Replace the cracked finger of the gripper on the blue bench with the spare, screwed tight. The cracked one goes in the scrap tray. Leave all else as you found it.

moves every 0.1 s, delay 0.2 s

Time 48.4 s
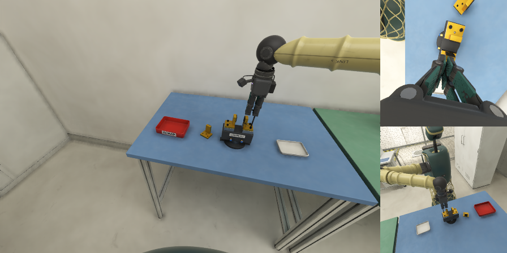C538 R560589385500600501529500596004e644523299

R500501493500447500500e508515501
R502501493499446500500e509517501
R503501494499447500500e509516500
R504501495500448500500e508514499
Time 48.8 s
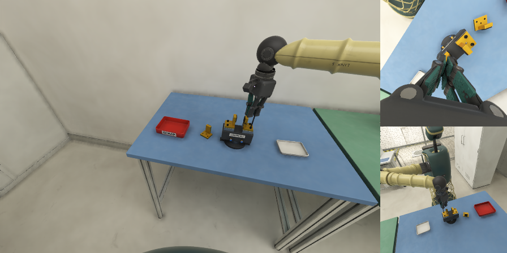C538 R561589382500600500459500591004e647528299

R504501496500448500500e507514499
R505501497500449500500e507514499
R506501498500449500500e507514499
R506501499500449500500e506512499
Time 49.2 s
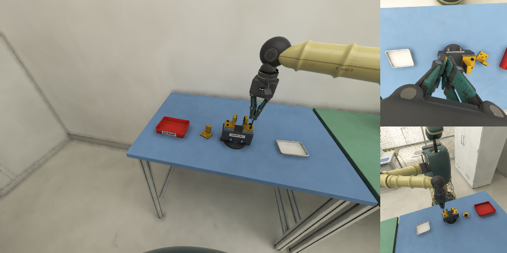C538 R562589380500600501407500536004e651534298

R506501500500448500500e505512500
R506501502500448499500e504512501
R505501503499449499500e503511502
R505501504500449500500e502511503
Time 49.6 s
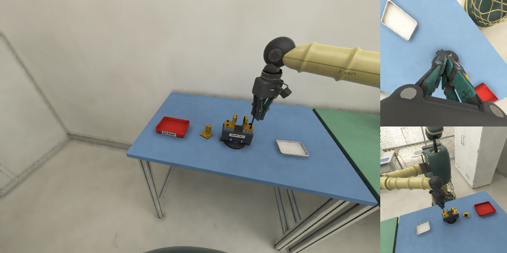C538 R565589380500600501408500462004e653539298

R504501505500448500500e502510503
R503501505500448500500e501510504
R502501506500448499500e500508504
R501501506500449500500e498508506
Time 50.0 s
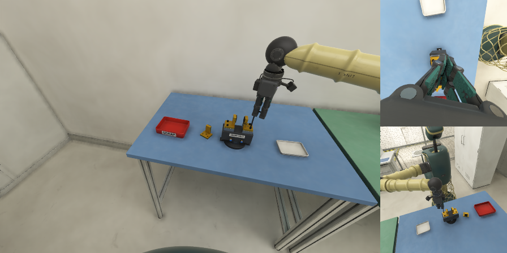C538 R567589382500600500460500408004e654543299

R499501506500449500500e498509507
R498501506500449500500e498509507
R497501506500448499500e496506508
R495501506500448499500e496506508
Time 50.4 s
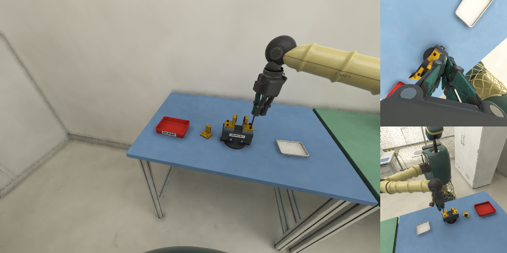C538 R567589385500600500535500406004e653546302

R494501505500448500500e496509509
R494501504500448500500
R494501502500447500500
R493501501500446500500
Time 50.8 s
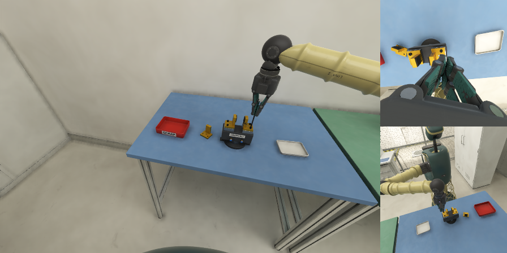C538 R565589387500600500590500457004e651549305

R493501500500448500500
R495498499500465500500e498507505
R498494499500488500500e499502502
R502493500500516500500e500497499
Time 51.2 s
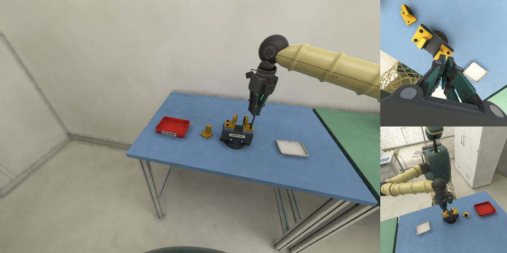C538 R563589387500600500597500524004e651551307

R504496500500540500500
R505500499500550500500
R506500498500551500500
R506499497500551500500
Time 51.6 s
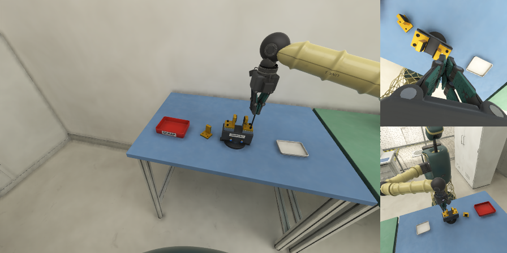C538 R565587387500600500598500478004e651549306

R504499496500551500500e504495493
R504499495500551500500e504496493
R503500495500551500500e503494493
R502499494500551500500e503494493
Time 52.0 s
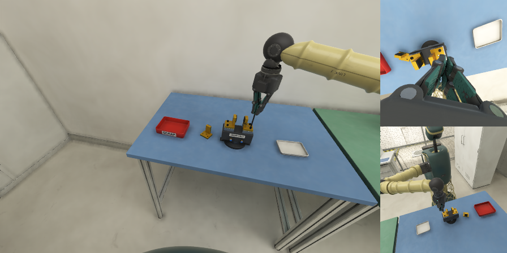C538 R567587385500600500555500416004e652546303

R500499493500551500500
R499499493500551500500
R498500494500551500500
R497499494500551500500
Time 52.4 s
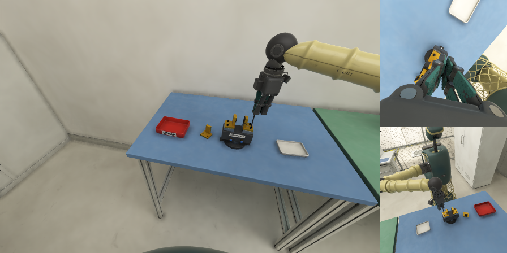C538 R567587383500600500481500402004e653543300

R496499494500552500500e500493496
R494499495501551500500e499494498
R494500497501551500500
R493500498500551501500
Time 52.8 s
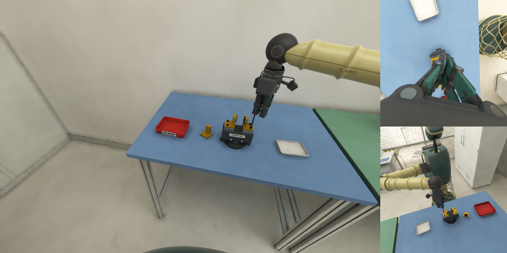C538 R566587380500600500418500443004e653539298

R493499498500551501500
R493499500500552500500e495489500
R493499501500552500500e494490502
R494500503500551500500e494488501
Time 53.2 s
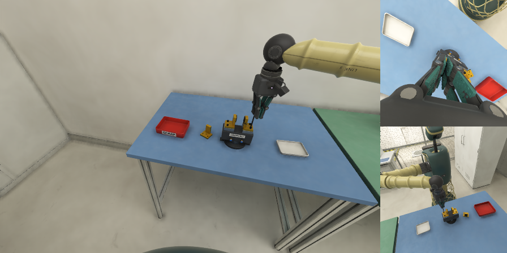C538 R563587380500600500401500516004e651533298

R494499504500551500500e493487501
R495500504500551500500e493487501
R496499505501552500500e493487500
R497499505500553500500
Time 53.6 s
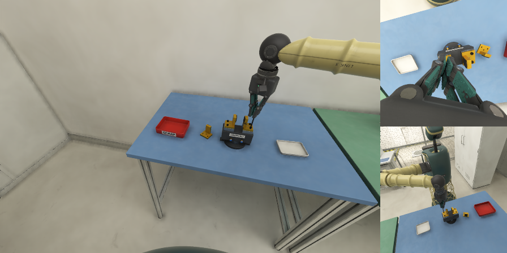C538 R561587381500600500440500580004e648528299

R498500506500553500500
R499500507500553500500
R500500505501542500500e495491499
R500501502501522500500
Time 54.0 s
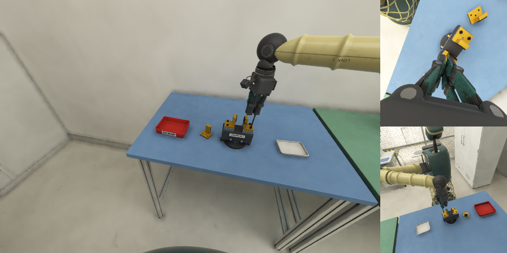C538 R560587384500600500516500599004e644521298

R500503500500505500500
R500504500500496500500
R499504499500494500500
hold
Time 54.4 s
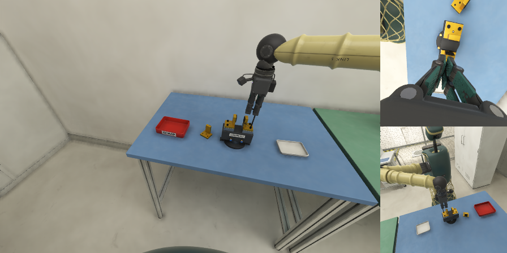C538 R560588385500600500532500595004e644521299

hold
hold
R499501497500477500500
R499501494500455500500
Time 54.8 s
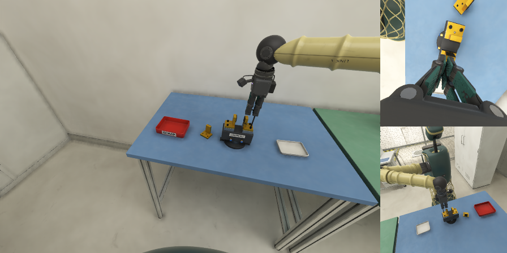C538 R560589385500600501529499596004e644522299

R500501493499448500500e509516501
R502501494499447500500e509517501
R503501494499447500500e509516500
R504501495500447500500e508515499
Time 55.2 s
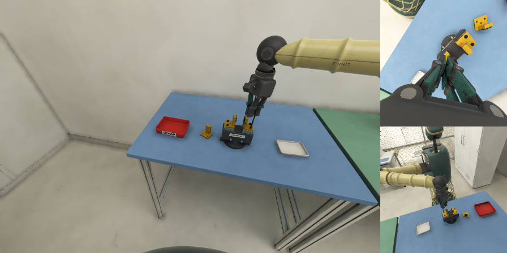C538 R561589382500600500459500591004e647527299

R504501496500448500500e507513499
R505501497499449500500e507513499
R506501498499449500500e507513499
R506501499500449500500e506514500
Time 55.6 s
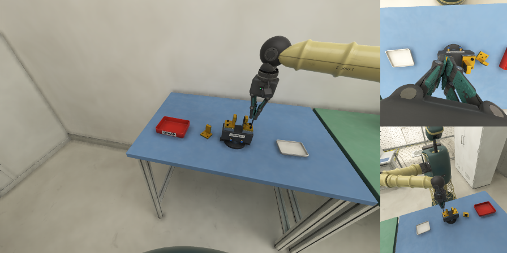C538 R562589380500600500407500536004e650533298

R506501500500449500500e506513500
R506501502500448500500e504512501
R505501503499448499500e503511502
R504501504500449499500e502511503
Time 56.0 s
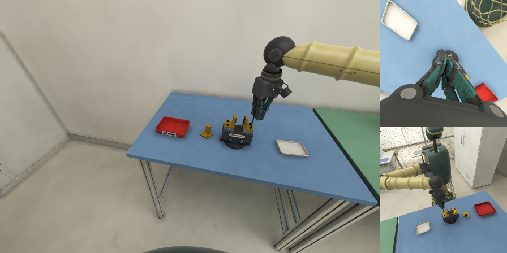C538 R565589380500600500408500461004e653538298

R504501505500449500500e502510503
R503501505500449500500e501510504
R502501506500449500500e500509505
R500501506500449499500e499509506
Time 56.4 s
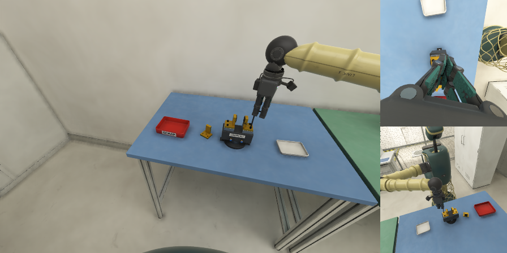C538 R567589382500600500461500408004e654542299

R499501506500448499500
R498501506500448500500
R497501506499449500500
R495501505500449500500e496508509
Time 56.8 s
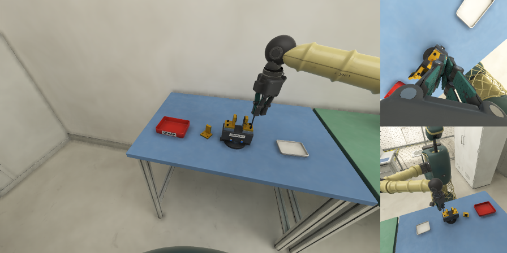C538 R567589385500600500536500407004e653545302

R494501505500449499500e496508509
R494501504500448500500e496507508
R493501503500447500500e497509507
R493501501500446500500
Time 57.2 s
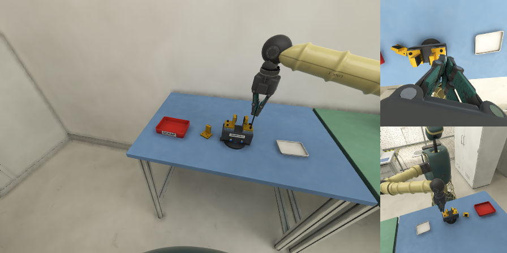C538 R565589387500600500591500459004e651548305

R493501500500447500500
R495501499500465500500
R497501499500486500500
R499501500
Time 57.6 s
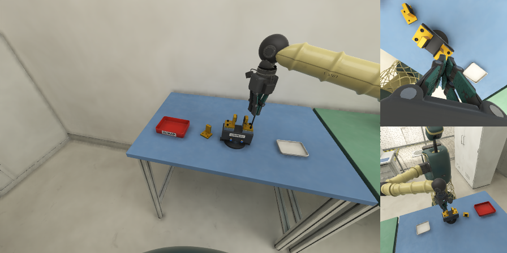C538 R563588387500600500596500527004e650550307

hold
hold
R500496500
R500489500500502500500
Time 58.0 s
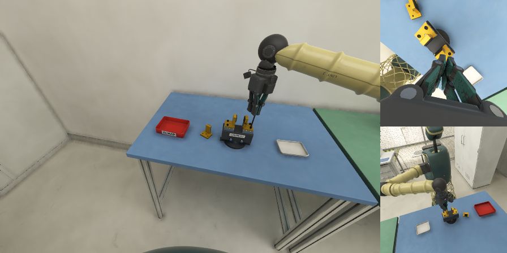C538 R563588387500600500596500529004e650550307

R502489501500518500500
R504494502500539500500e500494498
R506499502500551500500e502496496
R507501501500554500500e502494495
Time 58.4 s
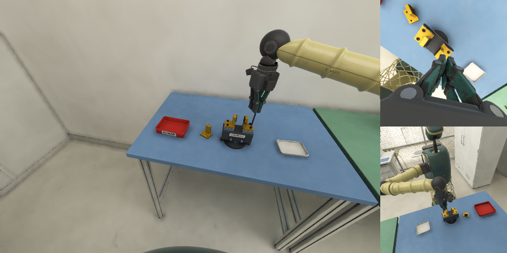C538 R564585388500600500600500501004e650548307

R506500499500553500500e502492494
R505498498500553500500e502492494
R504499498500553500500e502495495
R503500497500552500500
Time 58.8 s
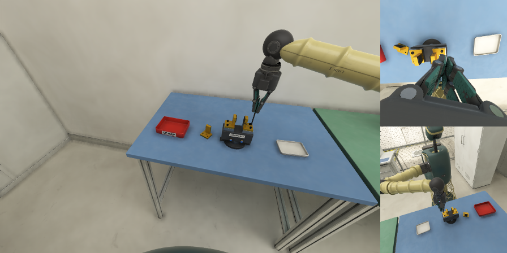C538 R567585388500600500570500429004e651545304

R502500497500551500500
R501499496500551500500
R500499495500551500500
R498499496500551500500e500493496
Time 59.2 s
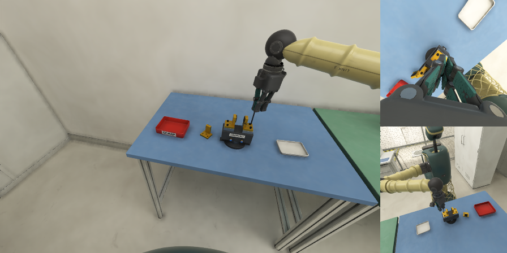C538 R568586386500600500500500400004e652542302

R498499497500551500500e500494497
R497500498500551500500
R495500498500551500500
R494499498500551500500e496490499
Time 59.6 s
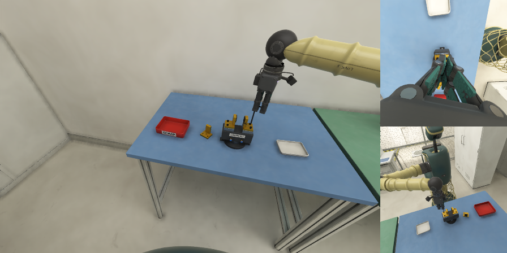C538 R567586385500600500431500428004e651538300

R494499500500551500500e496491500
R494500501500551500500e495489500
R493499502501551500500e494487500
R493499503500551500500e493488502
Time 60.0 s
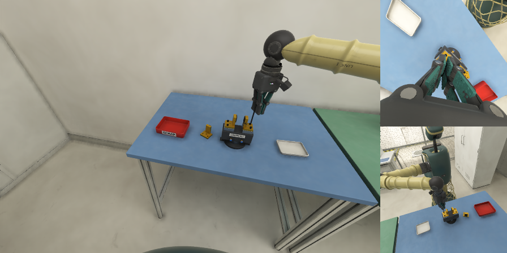C538 R565586385500600500400500496004e649533300

R494499505500552500500e492487502
R495500507500554500500e491486502
R495499507501553500500e491486502
R495499507501553500500e491486502
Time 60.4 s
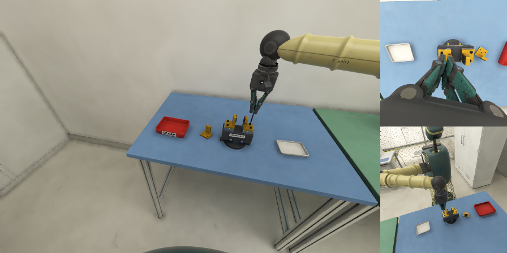C538 R563586387500600500427500568004e646528301

R497500508500554500500e490486502
R499499509500554500500e490486501
R501499509500553500500e491486500
R501499508501551500500e491486500
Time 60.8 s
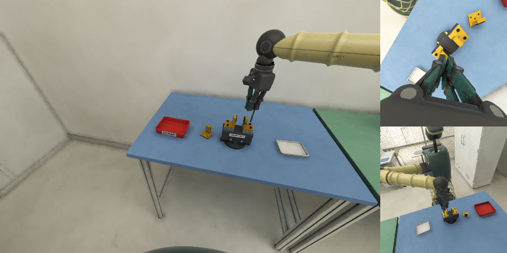C538 R562585390500600500499500600004e642522301

R501500506501537500500
R501500503500521500500
R501500502500513500500
R500500502500510500500
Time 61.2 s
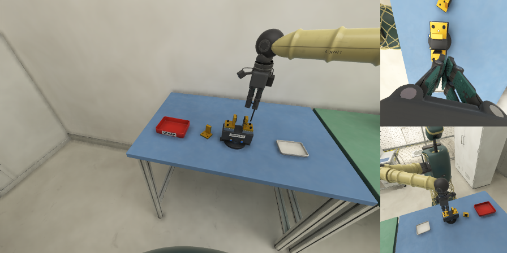C538 R562585393500600500552500586004e639517301

R499501501500510500500e495492499
R498501501500510500500e482470493
R499500501500509500500e472454488
R500500500500506500500e477464490
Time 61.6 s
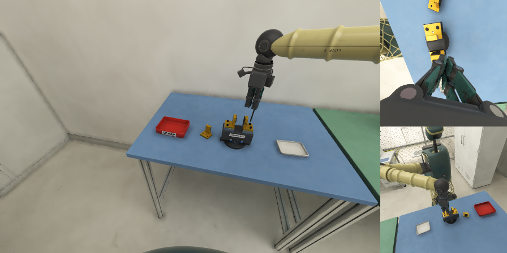C538 R562586394500600500565500576004e635511300

R501503500
Re496495499
hold
hold
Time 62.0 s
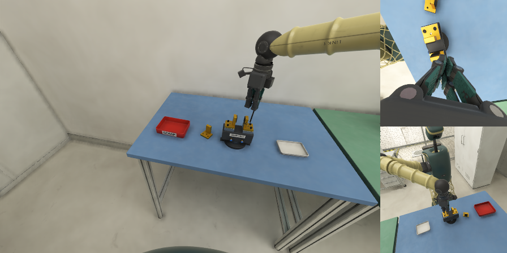C538 R563588394500600500569500573004e629502298

hold
hold
hold
R500501500
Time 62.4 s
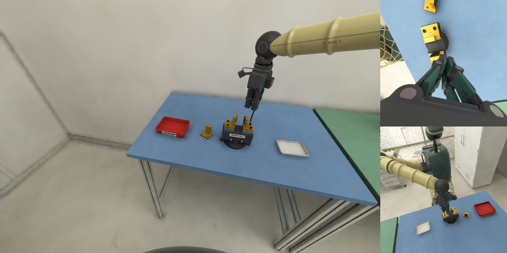C538 R563587394500600500568500573004e629502298

hold
hold
R501502499500501500500
R502503499500503500500
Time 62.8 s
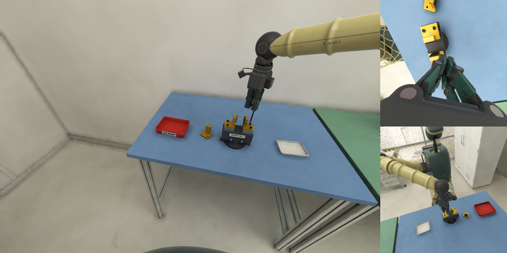C538 R563588394500600500568500573004e629502298

R502503499500501500500
R500503499500498500500
R499503499500496500500
R499503499500495499500
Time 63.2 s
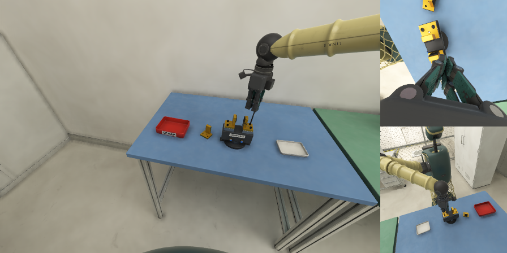C538 R563589394500600500569500572004e630502298

R499502500500496499500
R500501500
hold
hold
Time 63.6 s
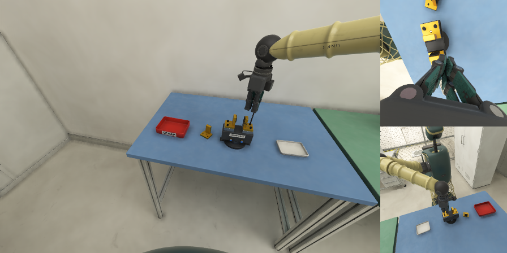C538 R563590394500600500565500576004e630503298

R500502499500493500500
R499503499500486500500
R499504498500482500500
R499504498500478500500
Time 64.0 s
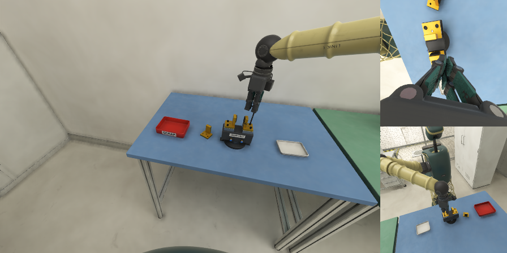C538 R563590394500600500557500582004e631504298

R499504497500471500500
R499504496500464500500
R500503494500456500500
R501503493500449500500
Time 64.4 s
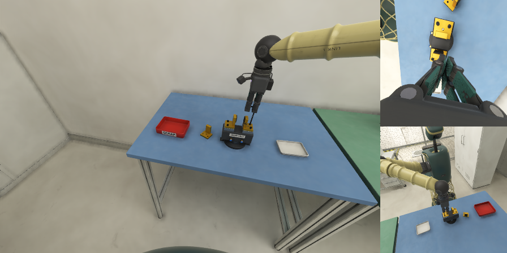C538 R562590392501600500519500598004e634507299

R502503493499446500500
R503503494499446500500
R504503495499447501500e516523500
R505503496499447501500e515522500
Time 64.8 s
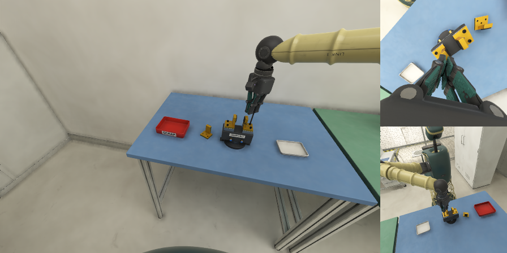C538 R563590389501600501444500583004e639514298

R506503497499448500500e513520500
R506503498499448500500
R507503499499448500500
R507503500499448500500
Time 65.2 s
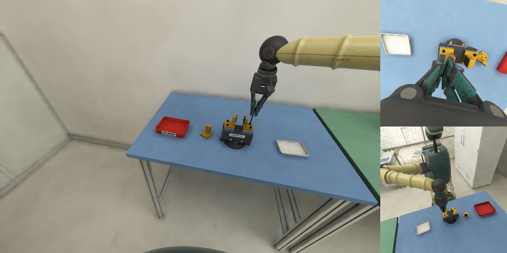C538 R565589388500600501402500520004e645522298

R506503501500448499500
R506503502500447499500
R505503504499448499500e505516505
R505503505499448499500
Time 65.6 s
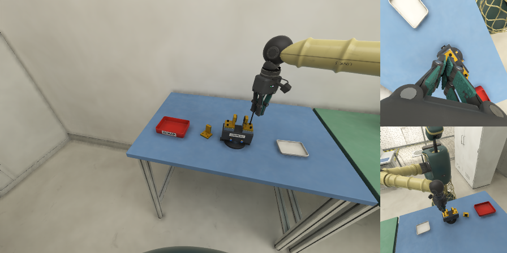C538 R568589388500600501416500445004e648528298

R504503506499448499500
R503503506500448499500
R501503506500448499500
R500503506500447499500
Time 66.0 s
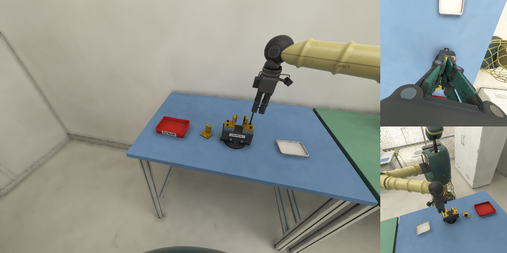C538 R569589391500600500478500402004e649533300

R499503507500448499500e500513508
R498503506500448499500
R496503506500448500500
R495503505500448500500
